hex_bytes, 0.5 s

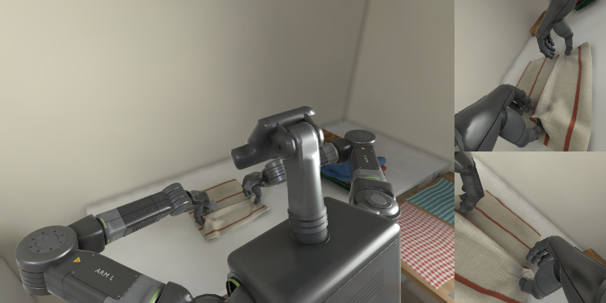R 61 656 752, -5 100 8, -51 -9 85, 36, tips 15 21 124, 21 72 125, 4 72 125, -13 72 122, -27 74 109. L -119 654 661, 3 99 11, -25 11 -96, 35, tips 15 -22 124, 21 -71 125, 4 -72 125, -12 -71 121, -28 -74 109. Base. Camera 675, -2 51 86, 100 5 0

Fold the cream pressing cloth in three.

7FD81677681E7F37FEAC28038408067FF7EA80A8027E68038007D98007FC7D77FE7FD7FD7817D27E87B6AA68017E88007FF8198007FC82B8007FF8147FA7FE822801800800800
